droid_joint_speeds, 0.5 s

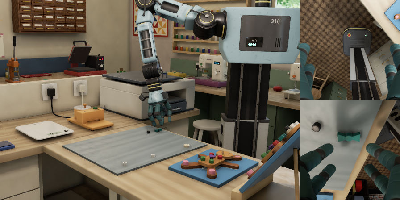R joints 38 122 -112 131 -88 13 22, 124 -407 56, 14 23 -96, -85 53 0, 47, tips 18 -31 131, 19 31 131, -19 31 131, -19 -32 131. L joints 110 39 -83 109 -69 103 -16, 396 112 399, 0 0 -100, 0 -100 0, 112, tips 19 66 131, 19 -66 131, -19 -66 131, -19 66 131. Torso joints 854. Base. Camera 1587 -414 455, -98 -3 -21, -3 100 2

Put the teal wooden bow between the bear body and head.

[-0.01, -0.18, -0.06, -0.11, -0.34, -0.08, 0.36, 0.58, 0.000, 0.000, 0.000, 0.000, 0.000, 0.000, 0.000, 0.000, 0.000, 0.000, 0.000, 0.000, 0.00, 0.00, 0.00, 0.00, 0.00, 0.00, 0.00, 0.00, 0.000, 0.000, 0.000, 0.000, 0.000, 0.000, 0.000, 0.000, 0.000, 0.000, 0.000, 0.000, 0.000, 0.000, 0.000, 0.000]
